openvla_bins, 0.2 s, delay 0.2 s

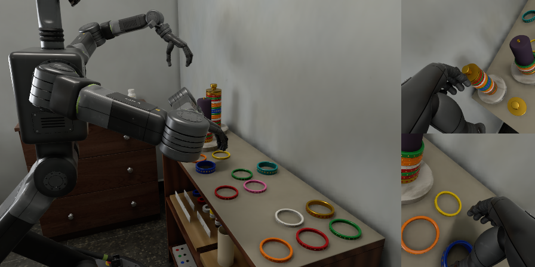R 26 53 1058, -2 91 40, 90 -16 41, 89, tips 15 -5 124, 21 98 126, 4 99 125, -13 99 122, -28 97 106. L -101 -320 1330, 1 94 33, -98 -5 18, 67, tips 15 -6 124, 21 -88 125, 4 -88 125, -13 -88 121, -27 -90 108. Base. Camera 475, -1 -94 -34

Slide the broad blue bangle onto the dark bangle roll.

127 131 124 127 128 127 236 128 128 128 128 128 128 128 128 128 128 128 128 128 128 128 128 128 128 128 128 128 179 128 128 128 128 128 128 128 128 128 128 128 128 128 128 128 128 128 128
